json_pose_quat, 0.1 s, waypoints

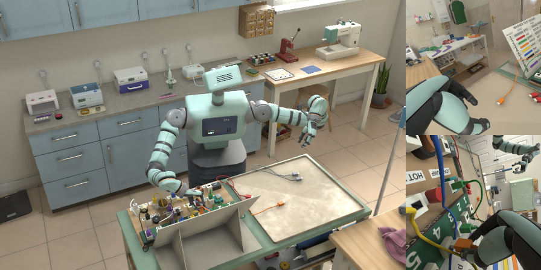R 616 -181 85, 45 24 -86, -26 96 13, 5, tips 13 28 104, 13 53 105, 6 38 53. L 429 333 243, 0 -51 -86, -100 0 0, 16, tips 13 -19 105, 12 -59 105, 5 -36 62. Base. Camera 1894 -345 1320, -83 12 -55, 16 99 -2
{"right": {"position": [0.616, -0.181, 0.085], "rotation": [0.246, -0.112, 0.958, 0.094], "gripper": 0.005, "thumb": [0.013, 0.028, 0.104], "index": [0.013, 0.053, 0.105], "middle": [0.006, 0.038, 0.053]}, "left": {"position": [0.429, 0.333, 0.243], "rotation": [0.185, 0.683, -0.682, 0.187], "gripper": 0.016, "thumb": [0.013, -0.019, 0.105], "index": [0.012, -0.059, 0.105], "middle": [0.005, -0.036, 0.062]}, "base": [0.000, 0.000, 0.000]}

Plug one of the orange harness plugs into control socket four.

{"right": {"position": [0.612, -0.181, 0.079], "rotation": [0.286, -0.122, 0.948, 0.070], "gripper": 0.000, "thumb": [0.015, 0.046, 0.097], "index": [0.016, 0.034, 0.098]}, "left": {"position": [0.430, 0.333, 0.243], "rotation": [0.182, 0.683, -0.683, 0.185], "gripper": 0.015, "thumb": [0.012, -0.020, 0.105], "index": [0.012, -0.060, 0.106], "middle": [0.005, -0.037, 0.061]}, "base": [0.000, -0.001, -0.001]}
